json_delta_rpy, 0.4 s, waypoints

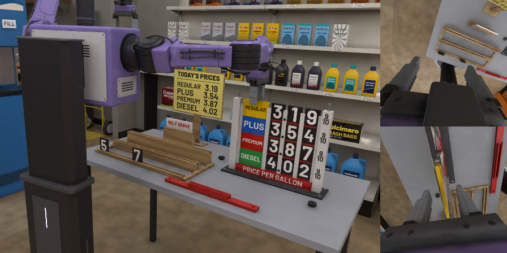R 454 -503 318, 0 0 -100, -98 18 0, 50. L 530 180 564, 0 0 -100, 0 -100 0, 94. Base. Camera -872 -810 558, 88 39 -26, 42 -91 4

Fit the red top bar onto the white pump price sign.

{"right": {"position": {"x": -18.1, "y": 3.2, "z": 49.1}, "rotation": {"roll": 0.0, "pitch": 0.0, "yaw": -0.3}}, "left": {"position": {"x": -0.4, "y": 0.2, "z": 0.3}}, "base": {"forward": -0.1, "left": 0.0, "turn_left": 0.1}}
